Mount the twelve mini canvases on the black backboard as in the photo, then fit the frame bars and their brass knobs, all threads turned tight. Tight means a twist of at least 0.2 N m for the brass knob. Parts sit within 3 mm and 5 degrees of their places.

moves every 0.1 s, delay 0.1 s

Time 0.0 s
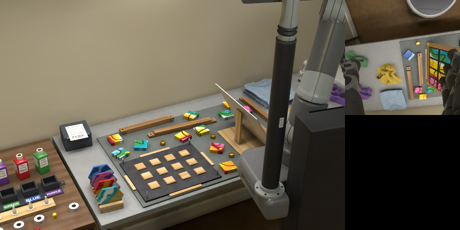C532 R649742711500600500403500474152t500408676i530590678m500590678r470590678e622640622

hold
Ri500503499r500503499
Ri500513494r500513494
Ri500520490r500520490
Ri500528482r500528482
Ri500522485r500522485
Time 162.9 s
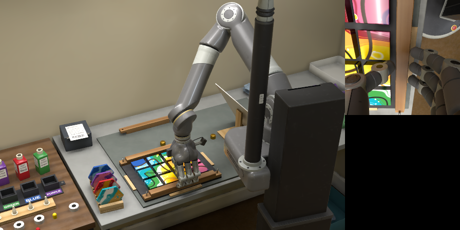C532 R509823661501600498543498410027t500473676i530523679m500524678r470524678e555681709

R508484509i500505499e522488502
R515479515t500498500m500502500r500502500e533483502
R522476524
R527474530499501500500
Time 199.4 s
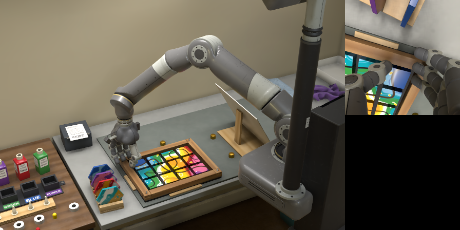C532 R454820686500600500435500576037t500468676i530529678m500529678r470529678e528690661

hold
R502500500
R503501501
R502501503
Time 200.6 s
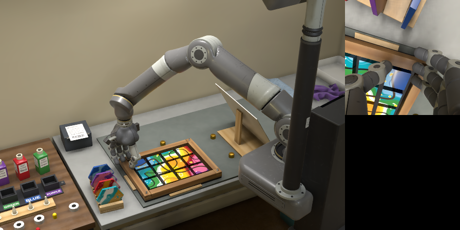C532 R454820685500600500435500576037t500468676i530529678m500529678r470529678e527691661

R501503500
R501503500
R500500500
R500497500
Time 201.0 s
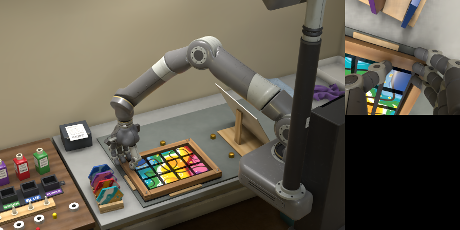C532 R454822686500600500435500576037t500468676i530529678m500529678r470529678e527691661

R500494500
R500494500
R500494500
R500495500
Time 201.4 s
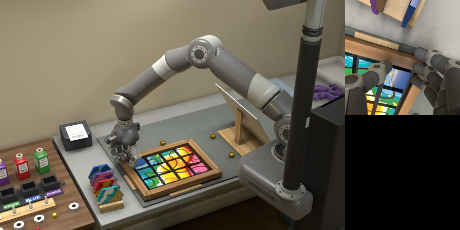C532 R454820686500600500435500576037t500468676i530529678m500529678r470529678e528690661

R500495500
R500494500
R500494500
R501494500
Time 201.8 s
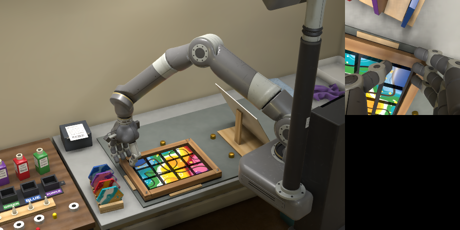C532 R454817686500600500435500576037t500468676i530529678m500529678r470529678e528689660

R501494500
R500495500
hold
hold
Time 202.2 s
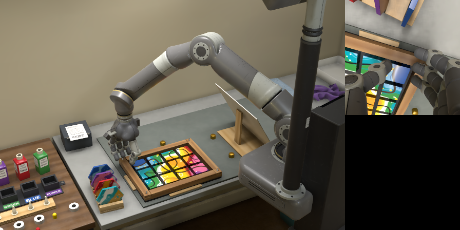C532 R454815686500600500435500576037t500468676i530529678m500529678r470529678e529687660

R506495507500499500500
R512490516500497500500
R518490526500493500500
R522493534500489500500e519496520
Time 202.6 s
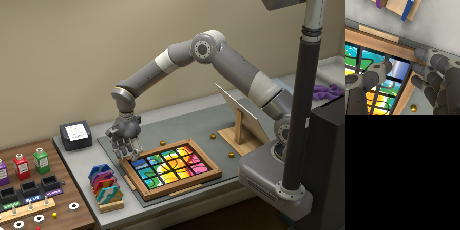C532 R456813689500600500433500574037t500468676i530529678m500529678r470529678e531685661

R528496542500482500500e523499526
R533498548500475500500e526502528
R536500551500472500500
R535502550500472500500
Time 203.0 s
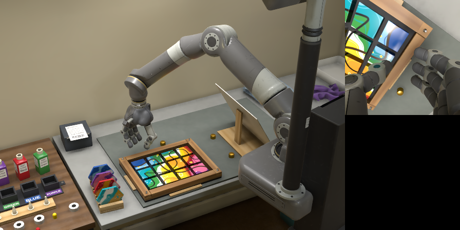C532 R469811707500600500415500553037t500468676i530529678m500529678r470529678e541684672

R532505547500474500500
R530507544500478499500
R524511535500485499500
R517515526501492500500
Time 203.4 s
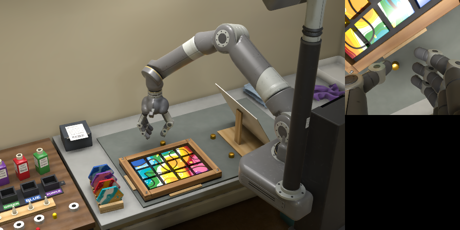C532 R484813728500600499401500516037t500468676i530529678m500529678r470529678e552689683

R510517514501497500500
R504516505500499500500
R501510501
hold
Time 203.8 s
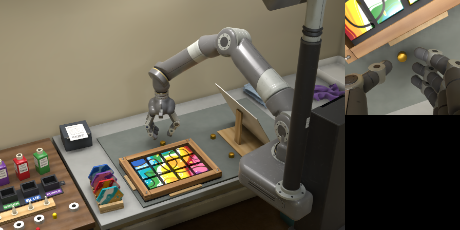C532 R489820735500600499400500509037t500468676i530529678m500529678r470529678e554695687

hold
hold
R499504499
R500509499
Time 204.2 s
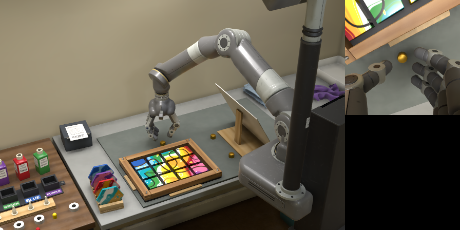C532 R489820735500600500400500509037t500468676i530529678m500529678r470529678e554695687

R500515500501500500500
R500517500
R500516499
R500514500
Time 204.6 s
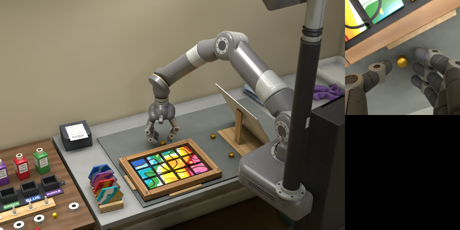C532 R489826735500600500400500509037t500468676i530529678m500529678r470529678e553698688

R500509500
R500505500
hold
hold
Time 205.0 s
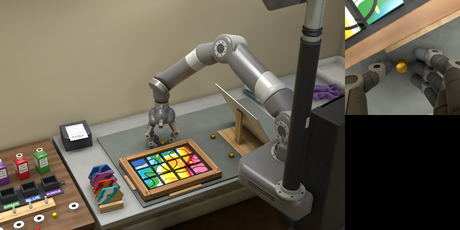C532 R488830735500600500400500509037t500468676i530529678m500529678r470529678e552701689

Rt500509500i500492500m500492500r500492500
Rt500512500i500489500m500489500r500489500
Rt500502499i500499500m500499500r500501500
Rt500506498i500498499m500498499r500499499
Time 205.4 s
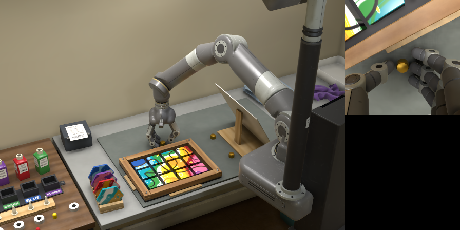C532 R489830735500600500400500509028t500472677i530524678m500523678r470524678e552701689

Rt500510497i500496499m500496499r500497499
Rt500512497i500494499m500493499r500493499
Rm500495499
Rm500494499
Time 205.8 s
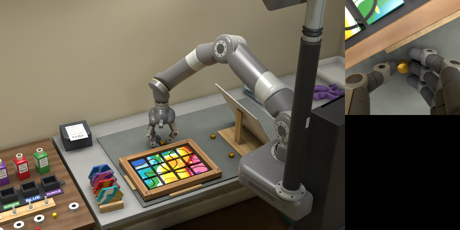C532 R489831735500600500400500509020t500479675i530519677m500522678r470519677e552701689

Rm500493498
Ri500499500r500499500
hold
R500496500
R499488499
R498477498500498500500
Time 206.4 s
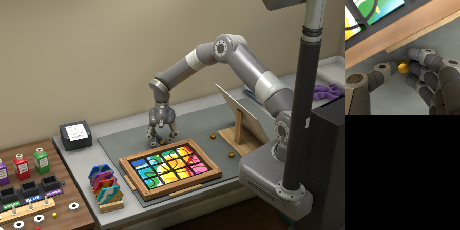C532 R489830735500600500400500509020t500479675i530517677m500523678r470517677e552701689

R495467495500494500500
R489466490500485500500
R481472483500472500500
R476481479500463499500e497496496
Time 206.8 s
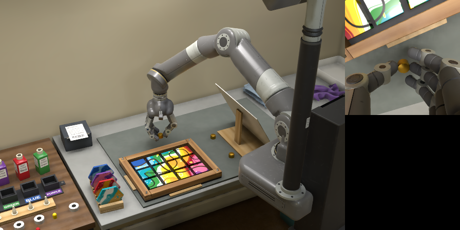C532 R486818733500600501400500497020t500480675i530517677m500523678r470517677e553693686

R475488477500460499500i500499500m500491498r500499500
R476493478499459500500
R476496478499458500500
R476498478500458500500
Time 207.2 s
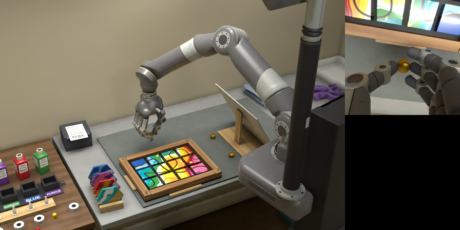C532 R475811723500600500420500440020t500480675i530516677m500523679r470517677e551692684

R476498478500458500500
R475498478500458500500m500490497
R476500478500459500500
R475500477500459500500
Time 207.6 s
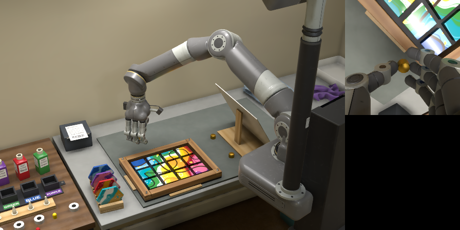C532 R464810713500600500473500404020t500480675i530516677m500523679r470516677e546695682

R476500477500461500500
R476503477500468500500
R476507478500476501500
R480511483500485501500
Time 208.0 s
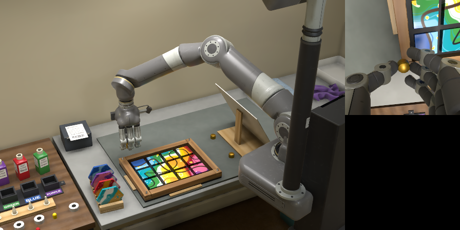C532 R454811704501600500525500403020t500480675i530516677m500523679r470516677e539700679

R490514491500494500500
R498512497
R500505500
hold
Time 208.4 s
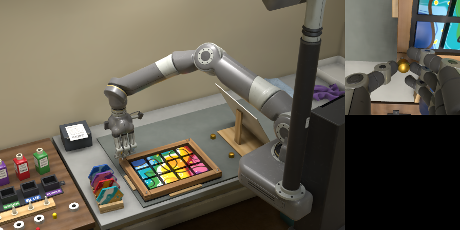C532 R447817698500600500543500410020t500480675i530516677m500523679r470516677e534705677

hold
R501503501
R501505502500499501500t500505499m500489496
R501506501
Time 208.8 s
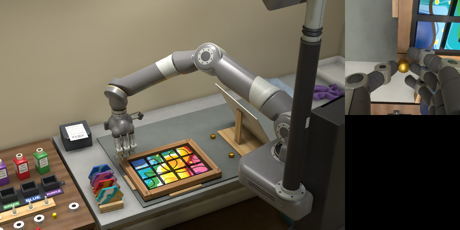C532 R448817698500600500543500410020t500480675i530516677m500523679r470516677e534705677

R501506500500500500500
R500506500
R499505500
R500503500e501503502
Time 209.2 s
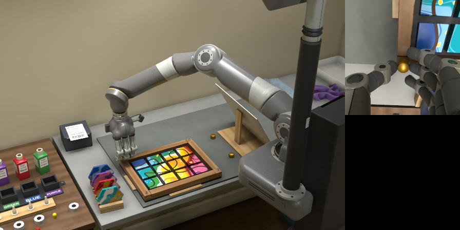C532 R448820699500600500544500410020t500479676i530516677m500522678r470516677e534707677

R501502500e501503503
hold
Rt500507498i500499500r500499500
hold
R500501500
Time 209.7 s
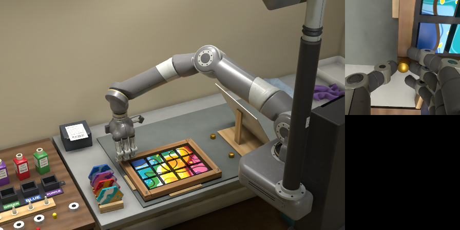C532 R448821699500600500544500410020t500479676i530515677m500522678r470516677e534708678

hold
hold
R500501499500506500500t500509497i500499500m500489497r500499500
R500501499500513500500t500515494i500496498m500486495r500496498
R500501500500523500500t500516494i500495498m500485495
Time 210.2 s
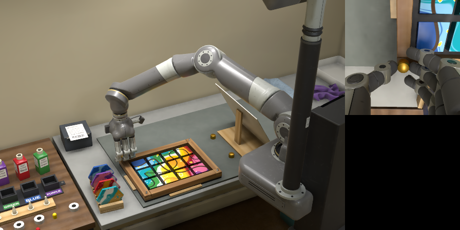C532 R448821699500600500538500407020t500479676i530515677m500522678r470515677e534708678

R500501500500534500500
R501501499500543500500t500514495r500498500e490490486
R501501498500549500500e484484476
R500501498500551500500t500513495
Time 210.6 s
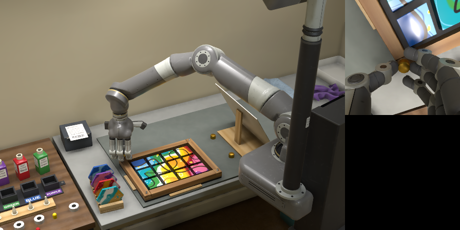C532 R448822699500600500483500401019t500481675i530510675m500523678r470512675e532705675

R500501499500552500500
R500501499499552500500t500512496i500501501r500501501
R500501499500551500500t500511496m500485495
R500501498500551500500t500510497i500502501m500486496
